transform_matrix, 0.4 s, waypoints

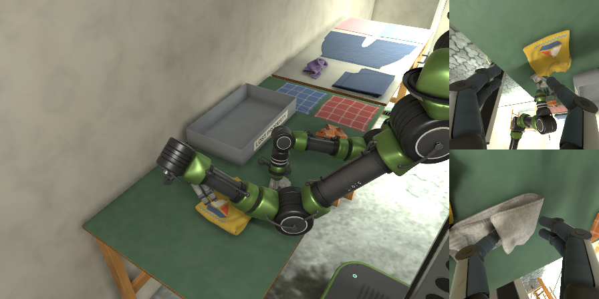R 503 25 39, 9 -44 -89, 17 -88 45, 54, tips 0 -39 146, 12 32 146, -12 32 147. L 563 404 266, -20 -31 -93, 83 -56 1, 75, tips 0 46 145, 12 -46 147, -12 -45 146. Base. Camera 53 947 1004, 49 -61 -62, -80 -59 -4
right matrix: 0.982 0.167 0.093 0.503 0.191 -0.875 -0.445 0.025 0.007 0.454 -0.891 0.039; gripper: 0.054; thumb: 0.000 -0.039 0.146; index: 0.012 0.032 0.146; middle: -0.012 0.032 0.147
left matrix: 0.522 0.829 -0.200 0.563 0.771 -0.559 -0.306 0.404 -0.365 0.005 -0.931 0.266; gripper: 0.075; thumb: 0.000 0.046 0.145; index: 0.012 -0.046 0.147; middle: -0.012 -0.045 0.146
base: 0.000 0.000 0.000

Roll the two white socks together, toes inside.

right matrix: 0.982 0.171 0.084 0.504 0.191 -0.888 -0.418 0.023 0.003 0.426 -0.905 0.038; gripper: 0.050; thumb: 0.000 -0.034 0.146; index: 0.012 0.033 0.146; middle: -0.012 0.033 0.147
left matrix: 0.521 0.829 -0.202 0.563 0.771 -0.559 -0.305 0.404 -0.365 0.003 -0.931 0.266; thumb: 0.000 0.047 0.145; index: 0.012 -0.045 0.147; middle: -0.012 -0.046 0.146
